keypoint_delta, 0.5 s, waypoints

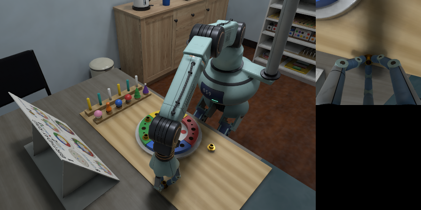R 19 705 445, 0 100 0, 51 0 -86, 16, tips 0 -16 146, 14 8 147, -14 8 146. Base. Camera 744, 0 63 78, 100 0 0

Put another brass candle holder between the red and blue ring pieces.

R510477517508501486491501514t500509496i489494494m511493494
